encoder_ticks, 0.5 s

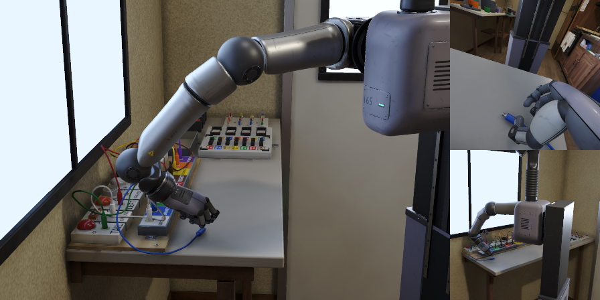R joints 92 -12 -28 60 -150 86 31, 403 -207 27, -33 -40 -85, -77 63 0, 10, tips 15 23 90, 14 56 91, 5 36 62, -8 33 55. Torso joints 828. Base. Camera 769 974 543, -32 -90 -28, -94 34 0
3090,1909,1725,2735,346,3031,2399,10,15,23,90,14,56,91,5,36,62,-8,33,55,828,0,0,2048

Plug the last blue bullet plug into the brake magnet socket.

3012,1934,1722,2645,353,3033,2416,10,15,23,91,15,56,91,5,36,62,-8,34,56,828,0,0,2048
